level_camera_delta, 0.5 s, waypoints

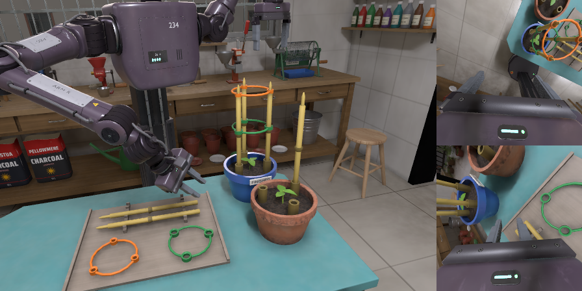R -73 431 657, 58 76 29, -38 56 -73, 32. L 166 85 943, 0 100 0, -83 0 -56, 110. Base. Camera 1324, -2 42 91, 100 4 0

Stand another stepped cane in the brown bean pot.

R432524515445445502500 L500500500 B500500500
